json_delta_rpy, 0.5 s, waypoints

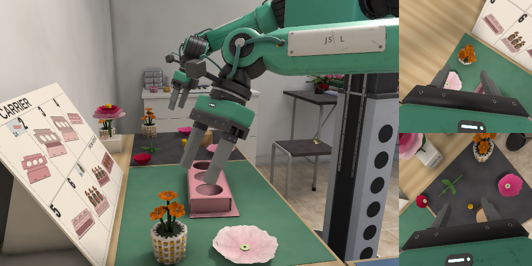R 536 -211 150, 30 -14 -94, -65 -76 -10, 70. L 658 382 150, 45 10 -89, 21 -98 0, 70. Base. Camera 816 843 346, -32 -91 -27, -94 33 0

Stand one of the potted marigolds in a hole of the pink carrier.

{"right": {"position": {"x": 15.8, "y": -125.0, "z": 8.2}, "rotation": {"roll": -7.6, "pitch": -1.9, "yaw": 25.4}}, "left": {"position": {"x": 5.0, "y": 3.4, "z": -2.6}, "rotation": {"roll": 0.2, "pitch": -0.1, "yaw": 1.0}}, "base": {"forward": -0.1, "left": 0.0, "turn_left": 0.0}}
